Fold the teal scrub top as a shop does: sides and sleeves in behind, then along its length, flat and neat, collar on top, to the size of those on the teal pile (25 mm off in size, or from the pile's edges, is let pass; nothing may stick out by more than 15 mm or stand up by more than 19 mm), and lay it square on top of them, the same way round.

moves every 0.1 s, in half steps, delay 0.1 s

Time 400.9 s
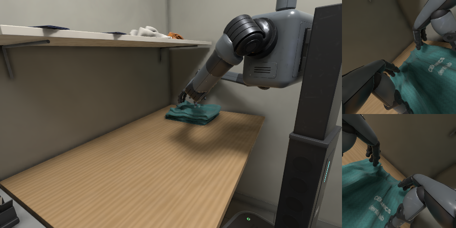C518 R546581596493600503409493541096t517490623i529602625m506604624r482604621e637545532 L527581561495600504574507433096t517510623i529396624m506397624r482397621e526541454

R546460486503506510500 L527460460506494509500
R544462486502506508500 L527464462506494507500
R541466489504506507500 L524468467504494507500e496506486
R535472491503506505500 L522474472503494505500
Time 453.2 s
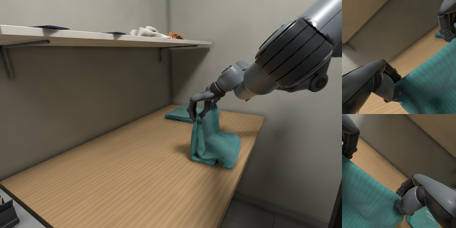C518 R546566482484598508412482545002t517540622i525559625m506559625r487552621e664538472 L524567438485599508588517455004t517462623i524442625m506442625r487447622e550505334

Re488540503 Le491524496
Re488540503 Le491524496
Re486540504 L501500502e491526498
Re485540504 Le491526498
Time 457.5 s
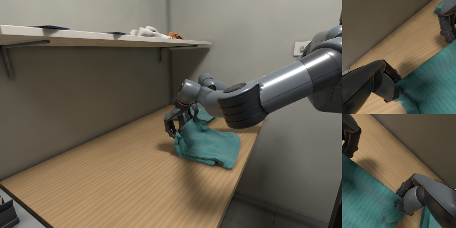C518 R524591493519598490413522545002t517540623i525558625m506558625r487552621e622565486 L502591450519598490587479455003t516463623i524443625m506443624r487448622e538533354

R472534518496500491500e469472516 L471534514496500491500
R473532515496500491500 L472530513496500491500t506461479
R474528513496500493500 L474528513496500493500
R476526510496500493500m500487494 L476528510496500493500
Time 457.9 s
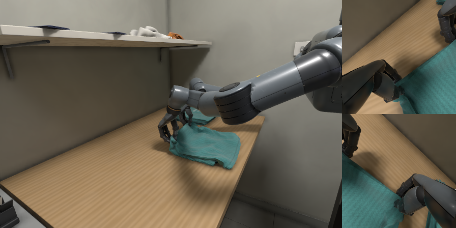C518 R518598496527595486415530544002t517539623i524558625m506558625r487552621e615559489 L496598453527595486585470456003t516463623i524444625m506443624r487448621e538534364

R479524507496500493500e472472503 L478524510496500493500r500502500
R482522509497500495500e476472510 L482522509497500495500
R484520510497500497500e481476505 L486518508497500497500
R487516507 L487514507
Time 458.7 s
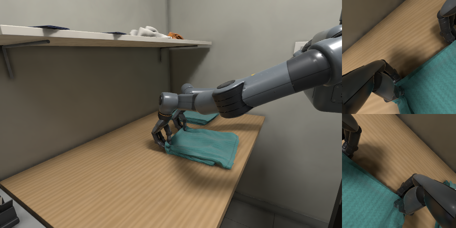C518 R512606499534592482418538542002t517539623i524558625m506558625r487552621e606550489 L490605456534593483582462457003t516463623i524444625m506444624r487449622e540534377

hold
hold
hold
R501500502
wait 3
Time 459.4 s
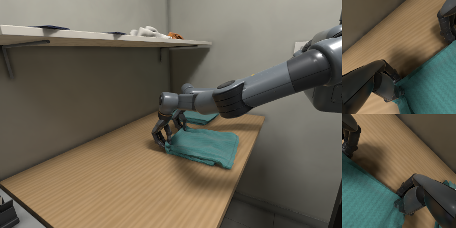C518 R512606500534593483418538542002t517539623i524558625m506558625r487552621e606550489 L490605456533593483582462457003t516463623i524444625m506444624r487449622e540534377

hold
Ri498476489
Rt503525488i499485494m500494497r500505501 Lt504472487i499514493m500505497r500495500
R500502500t501499498i500504499m500509499r499516501 L500502500t501499498i501494499m500490500r498482501
Rt500478501i502519500m500514500r498526500 Lt500521500i502480500m500480500r497471501
Rt500472501i502522500m500520500 Lt500525501i502477500r498478499
Rt499473501i502520500m500516500r499512499 Lt500524501i502480500m500484500r499489498
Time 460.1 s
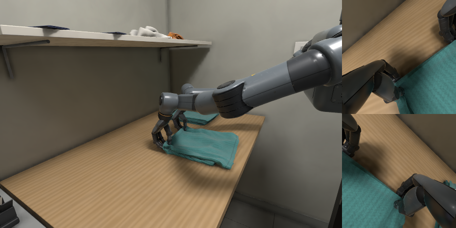C518 R512606500534593483418538542012t517536622i525564624m506565624r486567622e606550489 L490606456533593483582462457014t517466623i525437624m506434624r486432623e540534377

Rt499489500i501508500m500509500r500505499 Lt500510500i501492500m500492500r500496498
Rt500498500i500501500m500502500 Lt500502500i500499500m500496500
Lr500499500
Lt500499500m500501500
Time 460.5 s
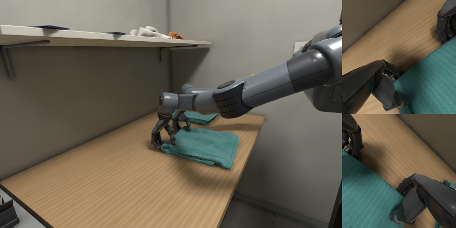C518 R512606500534593483418538542052t517512623i527581625m506580624r484580621e606550489 L490606456533593483582462457052t517487624i527419624m506419624r484420621e540534377

Ri500499500
L500500500
R502500499
hold
R500502500 L500500500
R498502501501500502500 L498500501
R496500501 L496500501501500502500
R495498503501500502500 L493500504501500504500
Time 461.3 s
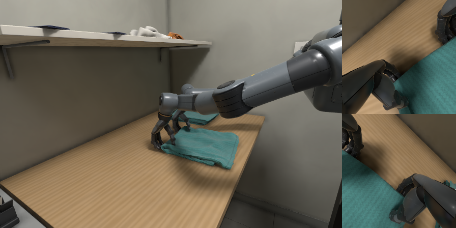C518 R511606500533593483418537542050t517513623i527580625m506580624r484580621e606551489 L489606456533593483582462457050t517487624i527420624m506420624r484420621e540534377

R491498504503500503500 L491500504501500504500
R491500504503500505500 L491498504503500505500
R491500504502500506500 L491498504503500505500
R489496505504500507500 L489498505504498507500
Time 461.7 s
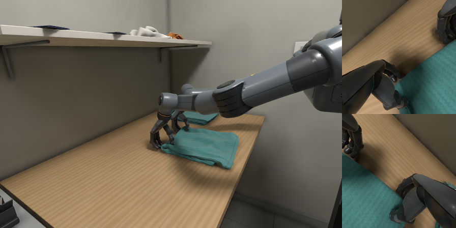C518 R510606501531594484417535543050t517513623i527580625m506580624r484580621e605550489 L488606457531594484583465457050t517487624i527420624m506420624r484420621e540534377

R489494507504500509500 L489496507504500509500
R491494504505500511500 L491494504505500511500
R495492503505500511500 L492492502505500511500
R500486500507500513500 L498486501507500513500
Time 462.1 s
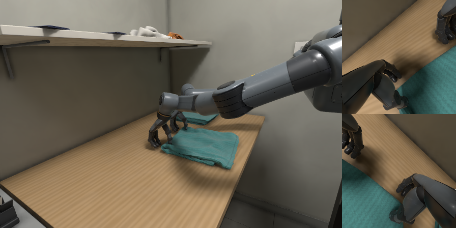C518 R507605502525596487415528544050t517513623i527580625m506580624r484580621e606551489 L485605458525596487586472456050t517487624i527420624m506420624r484420621e540535376

R506480498508500514500 L505480497508500514500
R511472495508500516500 L511472493508500516500e492496454
R513468495508500516500 L515468494508500516500e492494454
R509478496505500511500 L511478495505500511500
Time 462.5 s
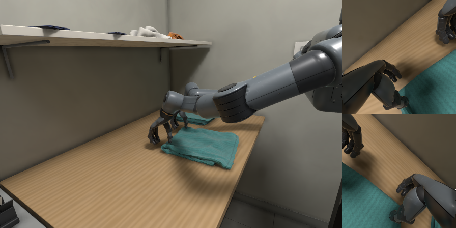C518 R508601502514599493412516545050t517513623i527580625m506580624r484580621e613556491 L485601458514599492588484455050t517487624i527420624m506420624r484420621e539535369

R504492499
L498500501
hold
hold
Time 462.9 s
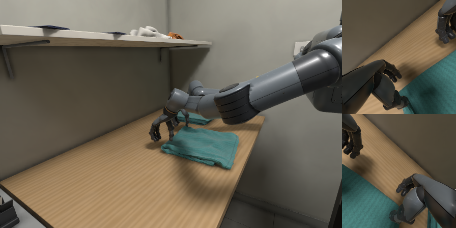C518 R509598501509599495412511545050t517513623i527580625m506580624r484580621e616558492 L486598458509599495589490455050t517487624i527420624m506420624r484420621e538535365

hold
R501498498 L502498499
R501498498 L502498501
L500498500
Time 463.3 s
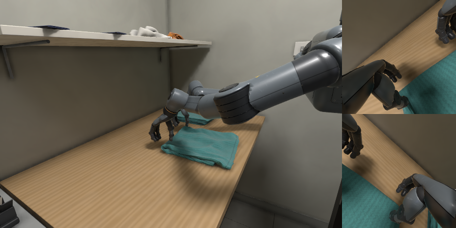C518 R509598501510599495412511545050t517513623i527580625m506580624r484580621e616558492 L486598458509599495589489455050t517487624i527420624m506420624r484420621e538534365

L500498500
hold
hold
R500496500 L500496500
R500486500e501486502 L500488500e499486498
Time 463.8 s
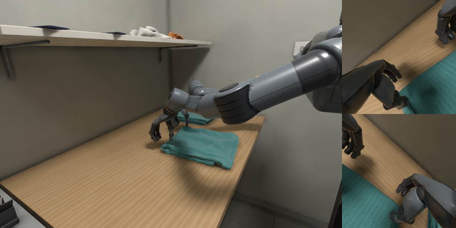C518 R509598501510599495412511545050t517513623i527580625m506580624r484580621e616558492 L487598458509599495589489455050t517487624i527420624m506420624r484420621e538534365

R500472500e501470502 L500472500e501472498
R500458500e500460500 L500458500e499462498
R502452499e500460500 L502452499e499458498
R501452498e500460500 L502452499e499458496
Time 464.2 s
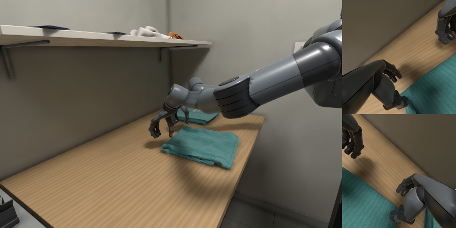C518 R509593501510599495412511545050t517513623i527580625m506580624r484580621e616553493 L486592458509599495589489455050t517487624i527420624m506420624r484420621e538529365

R500458500e500460500 L500458500e499460498
R500460500e500460500 L500462500e500460500
R500462500e500460500 L500462500e500460500
R500460500e500460500 L500460500e500460500
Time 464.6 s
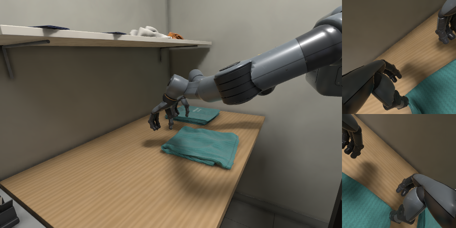C518 R509583501510599495412511545050t517513623i527580625m506580624r484580621e616544493 L486583458509599495589489455050t517487624i527420624m506420624r484420621e538520365

R500460500e500460500 L500460500e500462500
R500462500e500460500 L500462500e502462499
R500466500e502460499 L502466499e502462499
R500472500e501462498 L500472500e502464501
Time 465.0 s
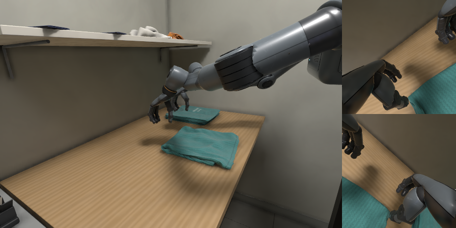C518 R509574501510599495412511545050t517513623i527580625m506580624r484580621e616535493 L486574458509599495589489455050t517487624i527420624m506420624r484420621e538512365

Re501478498 L500486500e502478501
hold
hold
hold
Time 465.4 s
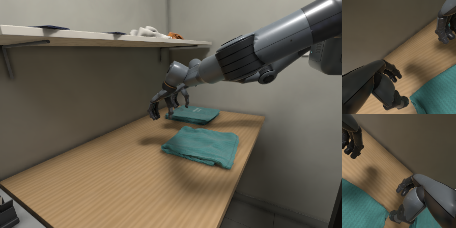C518 R509571501510599495412511545050t517513623i527580625m506580624r484580621e616530492 L487571458509599495589489455050t517487624i527420624m506420624r484420621e538507365

R500496500
R502498499 L502498499
R516504492501500502500 L516504492502500501500
R535514483 L535516483
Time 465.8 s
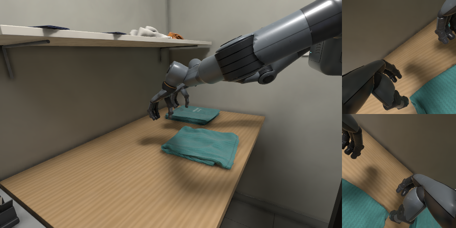C518 R509571501510599495412511545050t517513623i527580625m506580624r484580621e616530492 L487570458509599495589489455050t517487624i527420624m506420624r484420621e538507365

R546518478502500501500 L546522478
R548520477503500503500 L548522477502500501500
R546522480 L546522478
R544524480501500502500 L546524478501500502500
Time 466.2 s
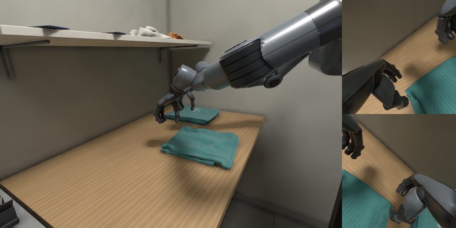C518 R517574497508600496411508545050t517513623i527580625m506580624r484580621e625536492 L495574454508600497589491455050t517487624i527420624m506420624r484420621e540510357

R544524478501500502500 L546526480501500502500
R546526478501500502500 L546528478501500502500e511510470
R544526478501500502500 L544526478501500502500
R544526478501500502500 L544526478501500502500
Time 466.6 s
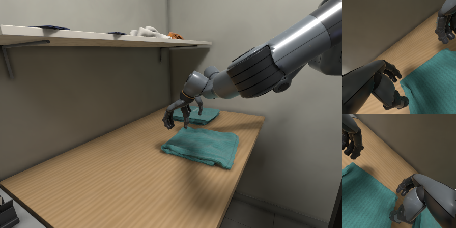C518 R527580492506600497411506545050t517513623i527580625m506580624r484580621e636542491 L505580449506600497589493455050t517487624i527420624m506420624r484420621e543514351

R542526479501500502500 L542528479501500502500
R540528479501500502500 L541528481
R536530480502500501500e540508496 L539528482501500502500
R537530482502500501500 L536530480501500504500
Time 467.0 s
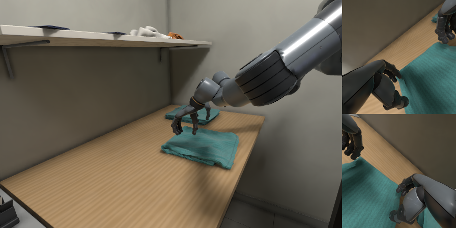C518 R536586487504600498411504545050t517513623i527580625m506580624r484580621e646545488 L514586445505600498589495455050t517487624i527420624m506420624r484420621e546517345

R535530483501500502500 L537532482
R535532483501500502500 L535532483502500501500
R533532483501500504500 L533532483503500503500
R533532483 L533534483
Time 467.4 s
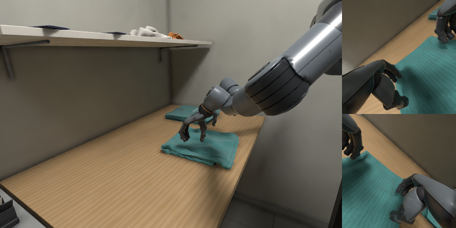C518 R543593484502600499411502545050t517513623i527580625m506580624r484580621e654547487 L521592441502600499589497455050t517487624i527420624m506420624r484420621e550521341

R529532486501500502500 L531534486501500502500e514512490
R526532487501500502500 L526532487501500502500
R520532491 L518528489
R514528492501500502500 L514526492
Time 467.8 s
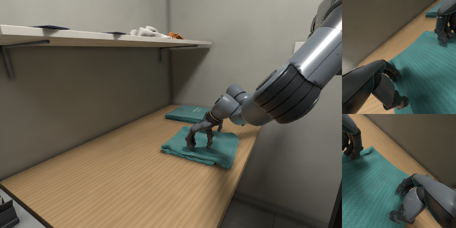C518 R550599480500600500411500545050t517513623i527580625m506580624r484580621e661548484 L528600437500600500589500455050t517487624i527420624m506420624r484420621e554524339

R509524496 L511526495
R507524496 L508524498
R505520497 L506520498
R505514497 L507514496
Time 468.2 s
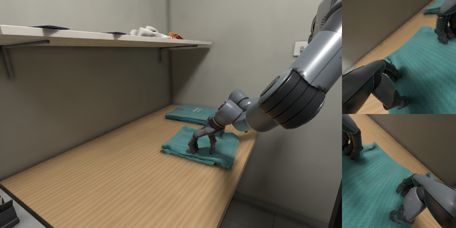C518 R552605479499600500411500545050t517513623i527580625m506580624r484580621e663548483 L530605436500600500589500455050t517487624i527420624m506420624r484420621e556527339

R511508495 L513508493
R516502492 L516504492
R522500490 L520502489
R524500488e519498501 L524500488
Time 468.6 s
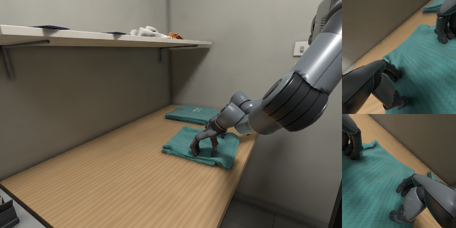C518 R554607478499600500411499545050t517513623i527580625m506580624r484580621e665548482 L532607435500600500589500455050t517486624i527420624m506420624r484420621e557528338

R522500488 L524502488
R522500490 L522500490e501498489
R520500491 L520500491
R518500491 L518500491
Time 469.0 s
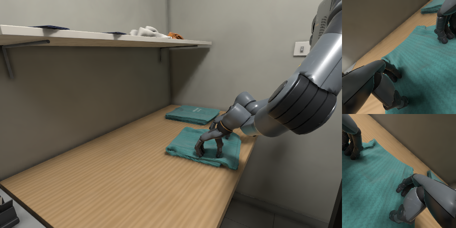C518 R559607476499600500411499545050t517513623i527580625m506580624r484580621e670548482 L537607433500600500589500455050t517486624i527420624m506420624r484420621e559528336

R518500491 L520502489i500501501m500500501
R518500489 L520502489
R518500489 L518500491
R516498492 L516500492
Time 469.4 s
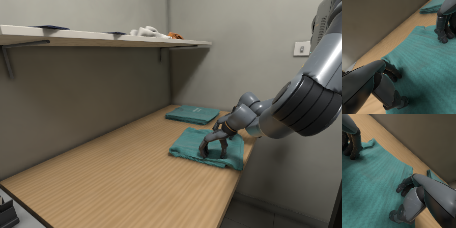C518 R563608474499600500411499545050t517513623i527580625m506580624r484580621e673548480 L541607430500600500589500455050t517486624i527420625m506420625r484420621e560528334

R516500492 L516502492
R516502492 L516502492i500501499m500500499
R514500492 L516500492
R515500494 L514500492
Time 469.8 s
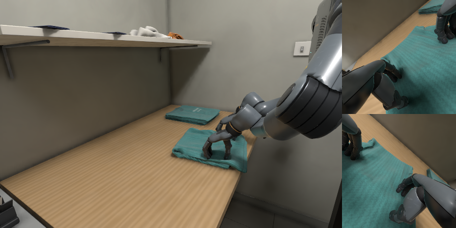C518 R567608472499600500411500545050t517513623i527580625m506580624r484580621e677547479 L545607429500600500589500455050t517486624i527420625m506420625r484420621e562529332

R515500494 L514502492
R513500495 L513502495
R509500496 L509500496m500501500
hold
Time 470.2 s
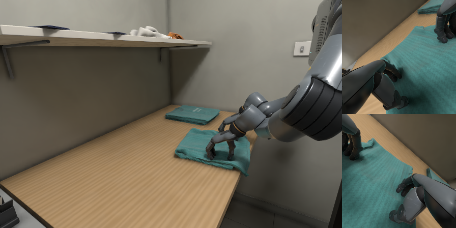C518 R570607470499600500411499545050t517513623i527580625m506580624r484580621e679547479 L548607427500600500589500455050t517486624i527420625m506419624r484420621e563529330

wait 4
R500500500 L500502500
L498502501t500501500
Le494496502
Li500500501
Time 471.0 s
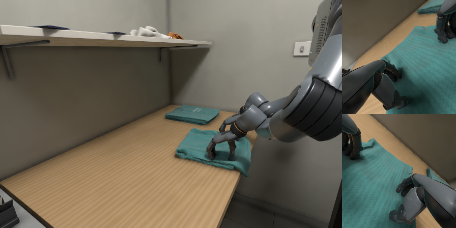C518 R570608470499600500411500545050t517513623i527580625m506580624r484580621e680547479 L548608427500600500589500455050t517486624i527421624m506420624r484420621e563529330

hold
Li500499500
hold
R500502500
L500502500500502500500m500500501
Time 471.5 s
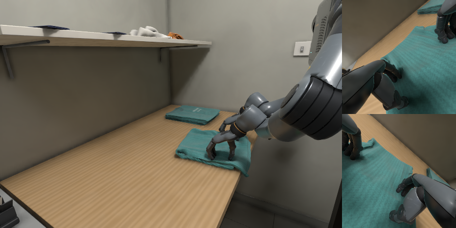C518 R570608470499600500411500545050t517513623i527580625m506580624r484580621e680547479 L548607427500600500589500455050t517487624i527420625m506420624r484420621e562528330

R500504500
R502504499 L500502500500502500500t499500500
R504502499
R506502498 L500500500500502500500
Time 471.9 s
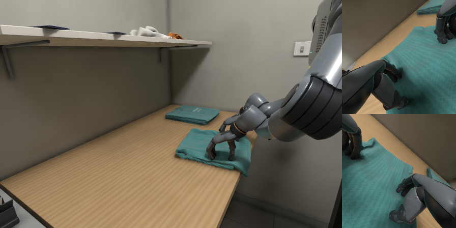C518 R570608470499600500411499545050t517513623i527580625m506580624r484580621e680547478 L548608427500600500589500454050t517487624i527420625m506420625r484420621e562528330

R505502497500502500500 Lm500499500
R507500496 L500502500500502500500
R509500496 L500502500500502500500
R511500495500502500500 L500500500500502500500m500499499
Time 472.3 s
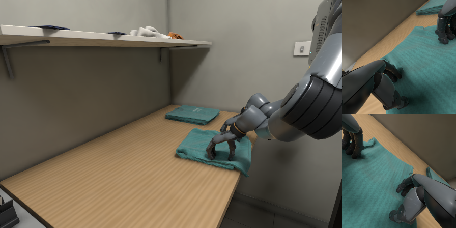C518 R572608469499600500411499546050t517513623i527580625m506580624r484580621e681547478 L548608427500600500588500453050t516487624i527420625m506420625r484420621e562528330

R513500493e508496500 L500500500500502500500
R514500492500504500500 L500502500500502500500t501500500
R514500492 L500502500500502500500
R516500492499504498500i500499500 L500500500500502500500
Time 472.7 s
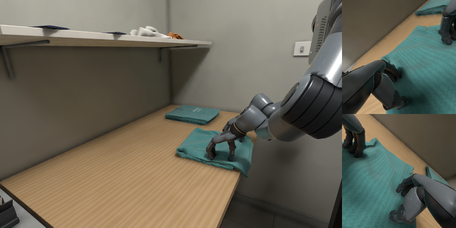C518 R575608468499600500412499548050t517513623i527580625m506580624r484580621e683546477 L548608427500600500587500451051t517487624i527420625m506420624r484420621e562528330

R516502492 L500500500500502500500t500499500m500500501
R516502492500502500500 L500500500500502500500
R513498495 L500498500
R508490498501502502500 L502490499
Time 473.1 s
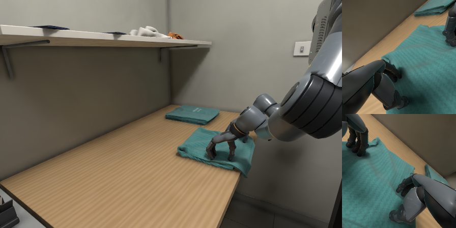C518 R578608466500600500413500549050t517513623i527580625m506580624r484580621e686545475 L548607427500600500587501450050t517486624i527420625m506420625r484420621e562527330

R504482499 L502482499501500502500
R502478499502502501500 L504476499503500503500
R502476499503500503500 L505476497503500503500
R503478497503500503500 L507480496503500505500
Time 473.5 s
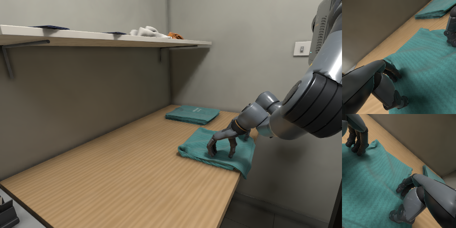C518 R579604466498600501414498550050t517513623i527580625m506580624r484580621e688545475 L549603427498600502587502450050t517486624i527420625m506420625r484420621e562527328

R507482496503500503500 L511484495503500505500
R509488496503500505500 L514492492503500505500t500501500
R511496495504500507500 L520498489504502507500
R516500492504500507500 L525500485504502507500e509498487
